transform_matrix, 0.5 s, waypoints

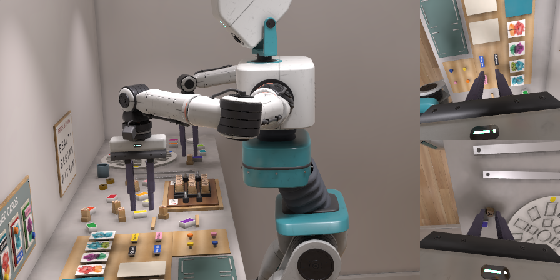R 362 -441 864, 0 0 -100, 100 -4 0, 31. L 359 380 942, 0 0 -100, 99 15 0, 31. Base. Camera 24 1797 1422, 11 -97 -22, -99 -11 -4
right matrix: 0.043 0.999 0.001 0.362 0.999 -0.043 0.001 -0.441 0.001 0.001 -1.000 0.864; gripper: 0.031
left matrix: -0.150 0.989 -0.001 0.359 0.989 0.150 -0.001 0.380 0.000 -0.001 -1.000 0.942; gripper: 0.031
base: 0.000 0.000 0.000

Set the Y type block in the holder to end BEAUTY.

right matrix: 0.043 0.999 0.004 0.362 0.999 -0.043 -0.006 -0.441 -0.006 0.004 -1.000 0.853; gripper: 0.012
